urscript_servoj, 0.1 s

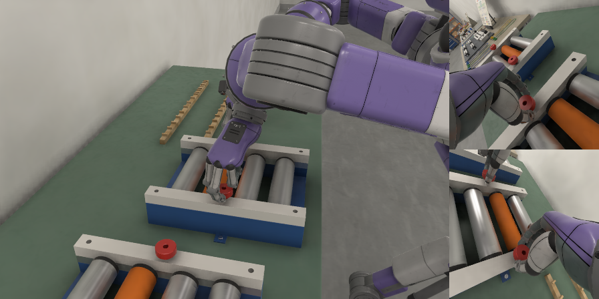R joints 137 58 -114 126 -111 45 -145, 474 -121 909, 1 -1 -100, 75 66 0, 27, tips 15 25 124, 24 66 125, 6 67 125, -10 43 56. L joints 140 21 -116 110 85 -100 155, 476 107 909, 0 -1 -100, -35 -94 1, 27, tips 15 -26 124, 24 -67 125, 6 -68 125, -10 -44 56. Torso joints 366. Base. Camera 357 684 1345, 17 -84 -51, -98 -21 1
servoj([2.3905, 1.0102, -1.9849, 2.1910, -1.9301, 0.7806, -2.5334]) # right
rq_move(184) # right
set_thumb([0.015, 0.025, 0.124]) # right
set_index([0.024, 0.066, 0.125]) # right
set_middle([0.006, 0.067, 0.125]) # right
set_ring([-0.010, 0.043, 0.056]) # right
servoj([2.4422, 0.3607, -2.0223, 1.9265, 1.4860, -1.7377, 2.7034]) # left
rq_move(184) # left
set_thumb([0.015, -0.026, 0.124]) # left
set_index([0.024, -0.067, 0.125]) # left
set_middle([0.006, -0.068, 0.125]) # left
set_ring([-0.010, -0.044, 0.056]) # left
set_torso([0.366])
set_base([0.000, 0.000, 0.0000])

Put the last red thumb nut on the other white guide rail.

servoj([2.3823, 1.0092, -1.9864, 2.1897, -1.9405, 0.7770, -2.5299]) # right
rq_move(223) # right
set_thumb([0.016, 0.037, 0.121]) # right
set_index([0.023, 0.060, 0.123]) # right
set_middle([0.006, 0.062, 0.123]) # right
servoj([2.4359, 0.3595, -2.0253, 1.9257, 1.4800, -1.7344, 2.7065]) # left
rq_move(223) # left
set_thumb([0.017, -0.039, 0.122]) # left
set_index([0.022, -0.057, 0.123]) # left
set_middle([0.007, -0.064, 0.123]) # left
set_base([0.000, 0.000, 0.0001])
